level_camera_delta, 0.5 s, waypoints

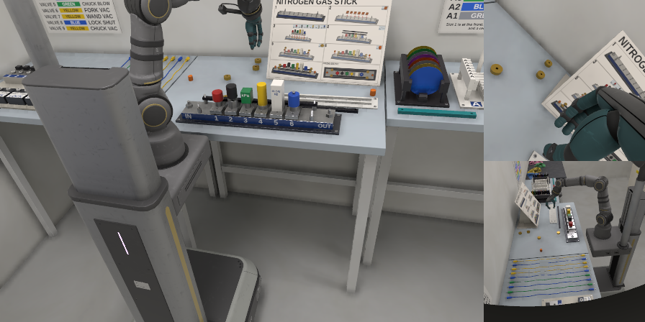R -2 462 1208, -5 99 -11, 35 12 93, 23, tips 13 22 104, 18 57 106, 3 57 105. Base. Camera 1509, -6 62 79, 100 9 0

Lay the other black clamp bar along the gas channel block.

R529535478502576498502t500499500i500501500m500501500
